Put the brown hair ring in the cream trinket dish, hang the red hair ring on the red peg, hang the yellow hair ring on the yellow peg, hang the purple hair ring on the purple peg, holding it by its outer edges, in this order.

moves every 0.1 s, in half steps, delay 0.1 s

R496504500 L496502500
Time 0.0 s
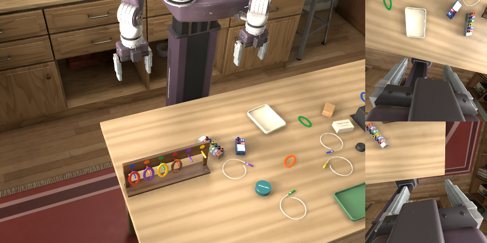C547 R465725511500600499409499459094e477614546 L569732544500600499409500459094e572616578

B498497503
B493489511
B485478521
B478467530
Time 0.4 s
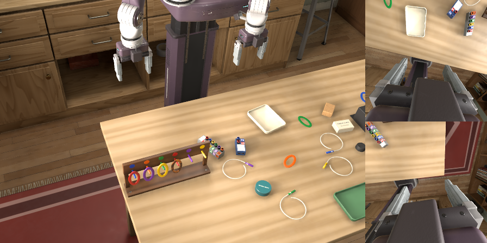C547 R464725510499600499410499456094e474614545 L567732546500600499410499456094e568616580

B473458538
B469452544
B466448548
R516500491 B465447549
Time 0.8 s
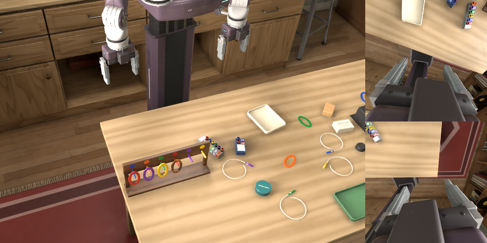C547 R452725506501600499416500445094e462614541 L549731555501600498416500445094e551616588

B467449547
B470453543
B473460536
B478469528
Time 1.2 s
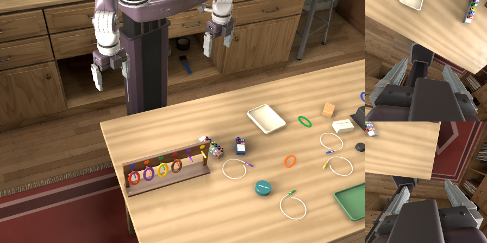C547 R447725499500600499424499435094e451613536 L537732559500600499424500435094e534616593

B486480519
B493491509
B496495505
B493492509
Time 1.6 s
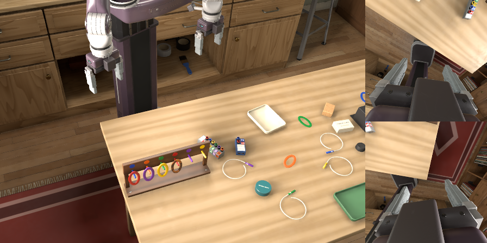C547 R445725497500600499427499432094e448613534 L533732561501600499427500432094e528616594

B488485516
B482477523
B476470530
B471464536
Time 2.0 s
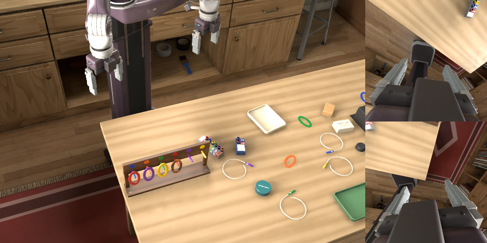C547 R441725494500600499431499427094e441613531 L525732564501600499431500427094e517616597

B467459541
B464454546
B461450550
B458446553
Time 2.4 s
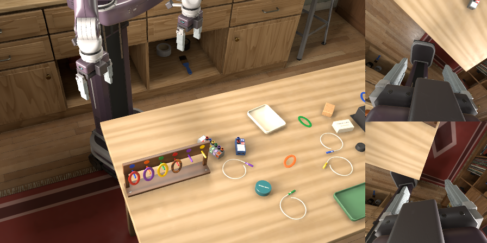C547 R434724489500600499441499419094e432613525 L508731569501600499441500419094e498616600

B457443555
B459442558
B460442559
B460444557
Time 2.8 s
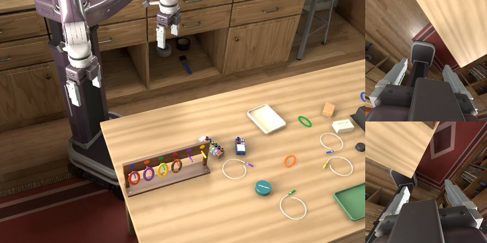C547 R431724481500600499456499410094e419614515 L490732572500600499456499410094e473617600

B459447553
B460450549
L498500501 B462455546
B466460542
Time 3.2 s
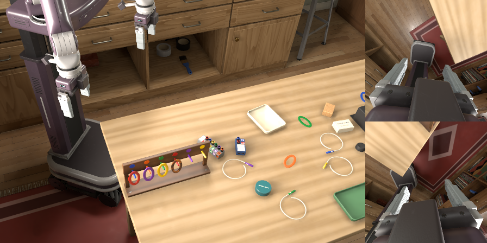C547 R423725470501600499470500405094e409614504 L468731570502600499470500405094e449617596

B471464537
B476469530
B480476524
B486483517
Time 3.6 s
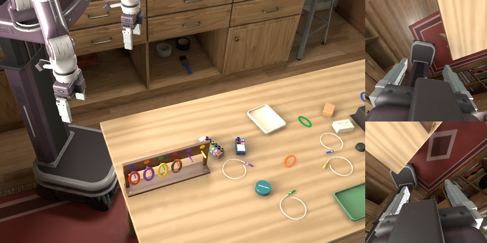C547 R422725465501600499479499402094e404614497 L457732568501600499479500402094e435617592

B492489510
B497494504
B498493505
B496485511
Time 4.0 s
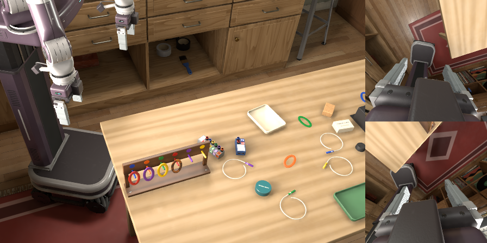C547 R422725464501600499482499402094e403614494 L455732568501600499482499402094e431617591

B494474520
B492465527
B491457534
B489450540
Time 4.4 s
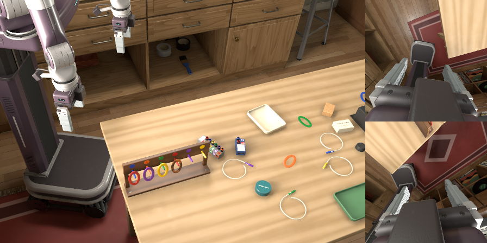C547 R425725454501600499489499401094e404614483 L450731560501600500489500401094e425617581

B488444545
B488439548
B488436550
B487435551
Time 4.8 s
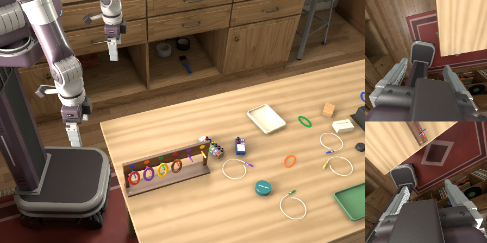C547 R434725439501600499503499400094e409614465 L444732548501600499503499400094e416617565

B487435550
B489435549
B488441546
B488447542
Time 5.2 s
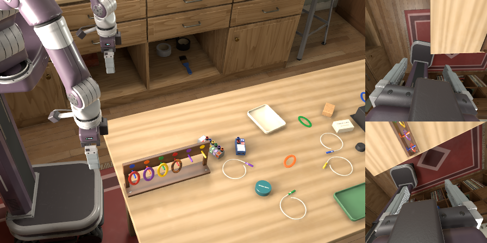C547 R447726422501600500517500402094e415612448 L441732531501600500517500401094e408615548

B489454537
B491461530
B493470523
B496479516
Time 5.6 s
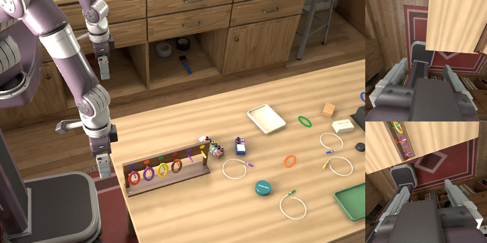C547 R454725415501600500527500404094e421612436 L438732522501600500526500404094e405615535

B498489509
B499495504
B500493506
B500484512
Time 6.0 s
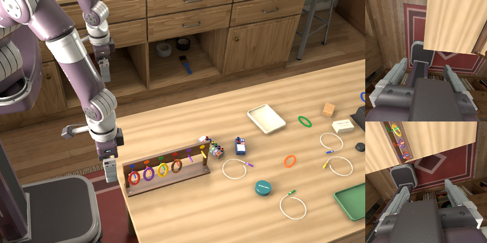C547 R457725415501600499529499404094e423612434 L438732522501600500529499404094e405615533

B500475519
B500467525
B501460530
B501453535
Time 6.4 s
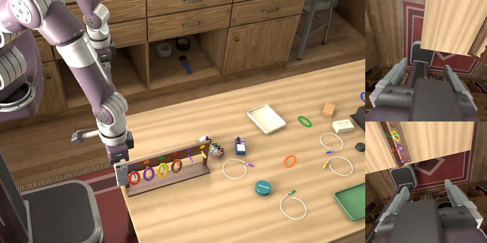C547 R467725408501600500535499406094e432612426 L441732514501600500535500406094e407615523

B501448540
B501443544
B502440546
B502437548
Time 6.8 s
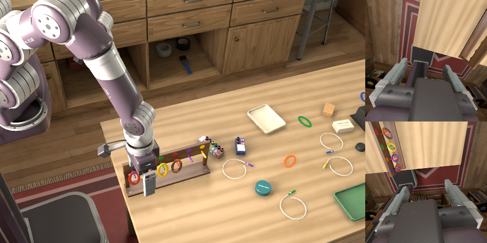C547 R485725401501600500547499412094e448612414 L446732503501600500547500412094e411615507

B502435549
B502435550
B502436549
B501438547
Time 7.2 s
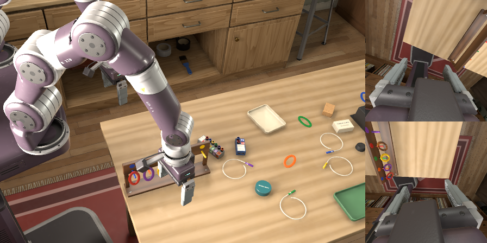C547 R508725395501600500559500420094e469612403 L454732490501600501559500419094e419615490

B501441545
B501445542
B501450538
B501456533
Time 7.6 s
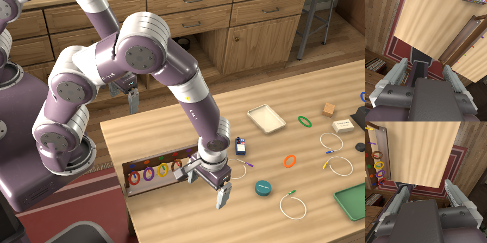C547 R528725393501600500569500428094e488612396 L462732480501600501569500428094e427615476

B501463528
B500470523
B500478517
B500487510
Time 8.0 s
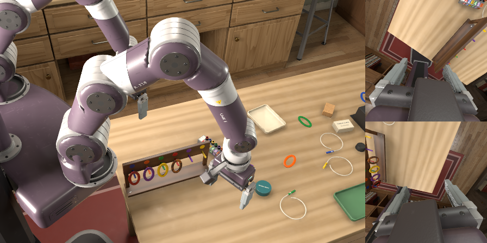C547 R539725393501600500574500433094e499612393 L468732476501600501574500433094e433615468

hold
hold
hold
hold
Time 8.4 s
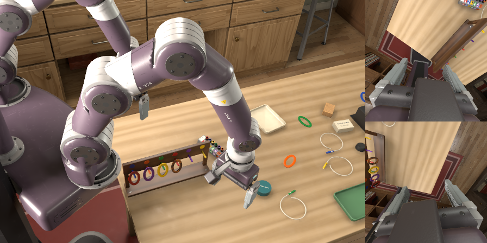C547 R540725394501600500575499433094e500612393 L467732476501600501574500433094e433615468

hold
Re504490498 Le493494499
R496504500500500500489
R485512506
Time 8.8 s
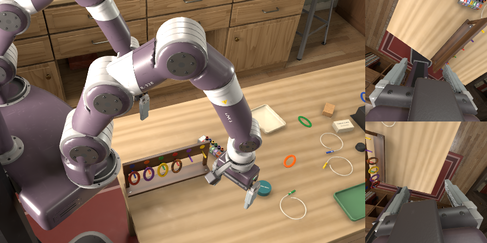C547 R540725393501600500574500433091e501611393 L468732475501600501574500433094e433615467

R476524514497500497500
R467538525
R460550538498500496500
R453558554501502493500
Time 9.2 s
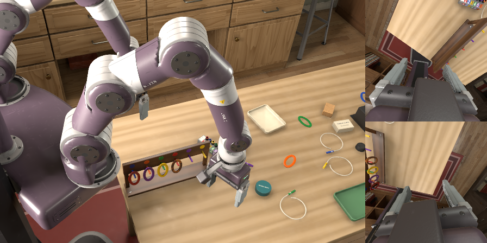C547 R534733399502600498574497433083e503614397 L468732475501600501574500433094e433615467

R448562567505508491500
R443564571509512490500
R442566568513516490500
R441572561518520492500
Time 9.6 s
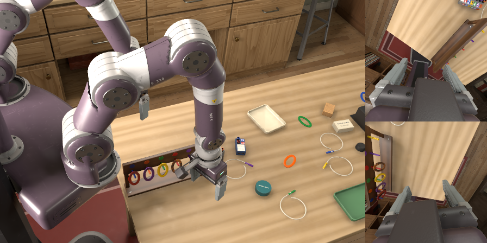C547 R524746413509600503568496427083e506622408 L468732475501600501574500433094e433615467

R444574558526522494500
R455568547532522498500
R467556540536518502500
R476546536538516508500
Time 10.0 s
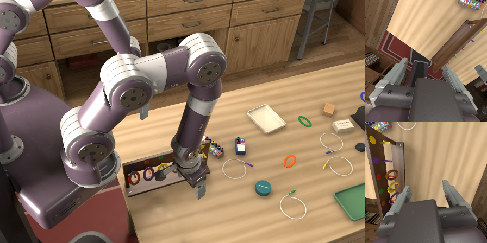C547 R515761424512597521557511418083e514637414 L468732475501600501574500433094e433615467

R482536534539514510500
R485528532538510512500
R489522531538508512500e544550460 Le494496500
R493518529538508514500
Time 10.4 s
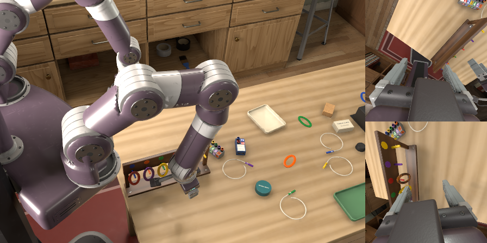C547 R512767431506589545548537420083e523650408 L468732475501600501574500433094e433615467

R494514526538508514500
R495510524537506515500
R494508522537506515500
R497504519537504515500
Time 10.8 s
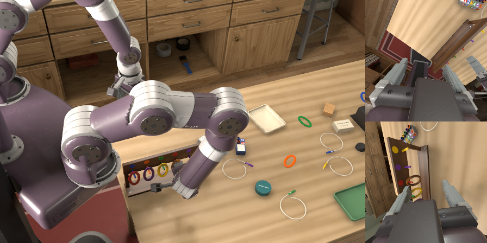C547 R510769437499574567538562431083e528661399 L468732475501600501574500433094e433615467

R496502517537502515500
R497502514537500515500
R496504512536498518500
R495502509534496518500
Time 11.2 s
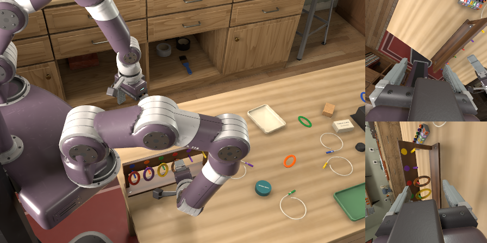C547 R510770440491554584529582451083e529673390 L468732475501600501574500433094e433615467

R493502505534496518500
R491504504532492519500
R489506505531488522500
R489508505527486523500
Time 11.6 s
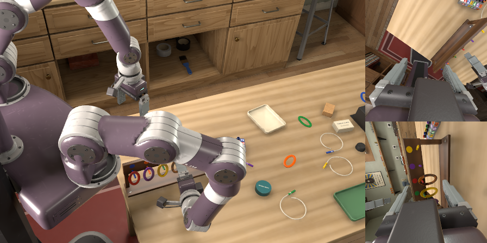C547 R508770441479530593518595473083e528686386 L468732475501600501574500433094e433615467

R489508505522486521500
R489508505518486518500
R491508504514490514500
R493504503510494509500
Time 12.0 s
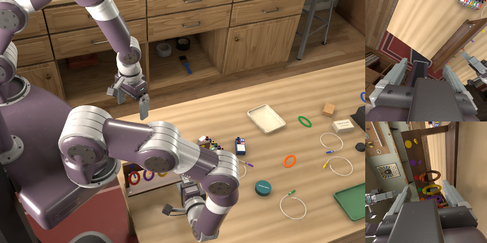C547 R507772442466513593506599488083e526697387 L468732475501600501574500433094e433615467

R496502502506496504500
R498502501
R498502501500500500500
hold
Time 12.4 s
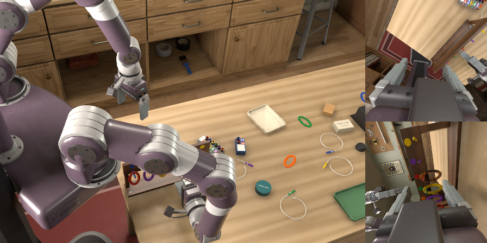C547 R506772442464510593504600491083e526699388 L468732475501600501574500433094e433615467

hold
R501506508
R501508519
R498514531
R495518539
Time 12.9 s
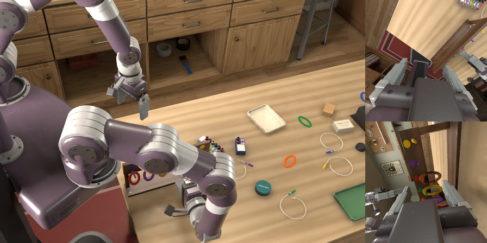C547 R507773445464510593504600491083e525701392 L468732475501600501574500433094e433615467

R489520541
R485518537
R486514528
R491508519
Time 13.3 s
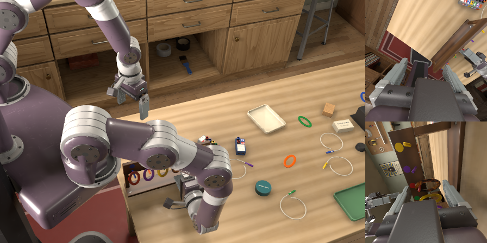C547 R505776453464510593504600491083e523704399 L468732475501600501574500433094e433615467

R494504511
hold
hold
R497502499
